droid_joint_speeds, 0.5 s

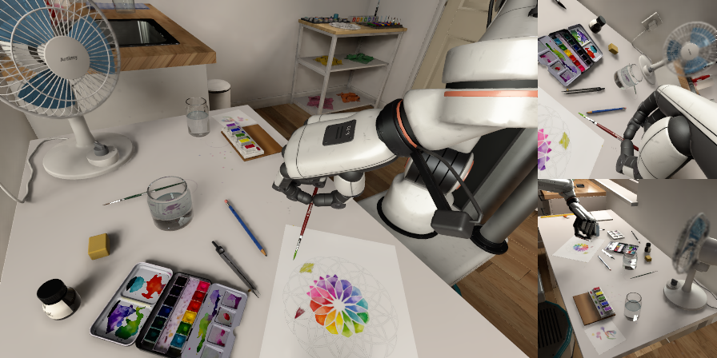R joints -23 -12 118 -72 97 40, 441 1 121, -26 -26 -93, 71 -70 -1, 0, tips 24 56 155, 27 77 156, 9 64 89, -15 61 80, -31 57 75. Torso joints 241. Base. Camera 686 247 436, -41 -66 -63, -87 48 7

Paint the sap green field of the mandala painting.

[-0.23, 0.10, 0.06, 0.15, -0.36, 0.39, 1.00, 0.000, 0.000, 0.000, 0.000, 0.000, 0.000, 0.000, 0.000, 0.000, 0.000, 0.000, 0.000, 0.000, 0.000, 0.000, 0.000, 0.000, 0.000, 0.000]
